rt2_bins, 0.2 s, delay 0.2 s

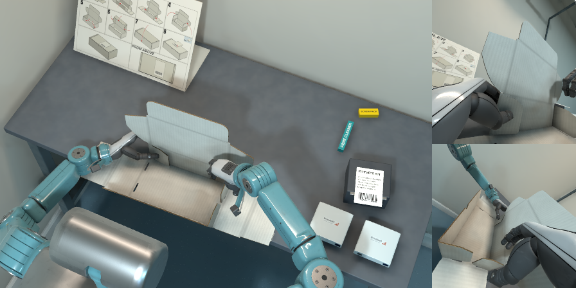R 557 -4 933, 14 5 -99, 23 97 8, 60, tips 15 9 125, 21 84 125, 4 84 125. L 582 245 847, 24 -92 -30, -89 -8 -44, 2, tips 16 -40 123, 21 -59 125, 5 -53 122. Base. Camera -143 -414 2454, 44 28 -85, 51 -86 -1

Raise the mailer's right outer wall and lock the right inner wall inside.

0 138 95 118 149 126 114 94 128 128 128 128 128 128 128 128 128 128 128 128 128 128 128 255 128 128 128 128 128 128 128 128 128 128 128 128
